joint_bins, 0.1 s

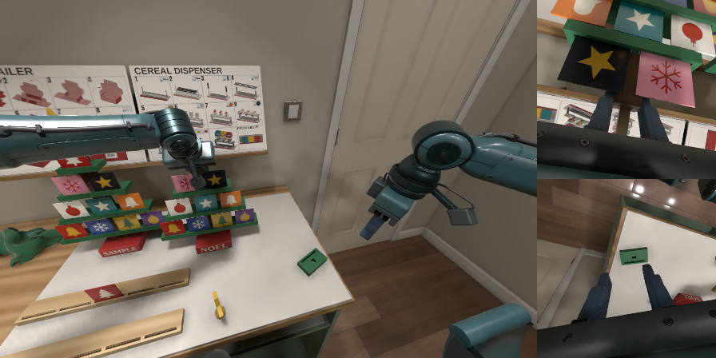R joints 123 85 -108 132 100 -90 17, 337 -313 258, 15 10 -98, -51 86 1, 42. L joints 112 22 -106 91 70 -68 75, 611 67 310, 67 0 -74, 0 100 0, 30. Torso joints 413. Base. Head -14 32. Camera 116 -22 562, 82 -20 -53, -24 -97 0

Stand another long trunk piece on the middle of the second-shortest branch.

128 128 128 128 128 128 128 97 128 128 128 128 128 128 128 97 128 128 128 128 128 128
